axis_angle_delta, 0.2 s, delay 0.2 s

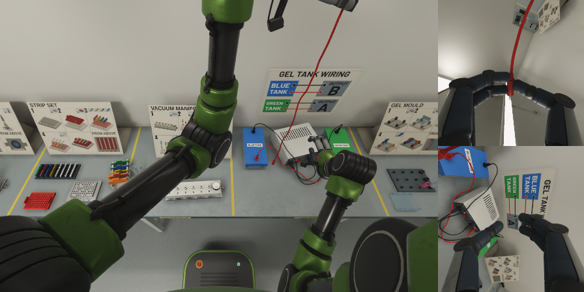R 499 -349 1210, 90 -1 -44, 44 6 89, 25, tips 0 -22 145, 12 21 146, -12 21 146. L 505 -232 1678, -5 -96 -27, 96 3 -27, 4, tips 0 11 128, 12 -10 130, -12 -11 130. Base. Head 0 57. Camera 103 -2 1828, 54 0 -84, 0 -100 0

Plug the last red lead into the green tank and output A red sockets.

right position: 0.0 0.0 0.0; gripper: 2.6; thumb: 0.0 0.0 0.0; index: 0.0 0.0 0.0; middle: 0.0 0.0 0.0
left position: -0.6 0.7 0.0; rotation: 0.45 0.24 -0.86 0.1; gripper: 0.0; thumb: 0.0 -1.0 -0.6; index: 0.0 0.8 -0.5; middle: 0.0 0.8 -0.5
base: 0.0 0.0 0.0
head: 0.1 0.0
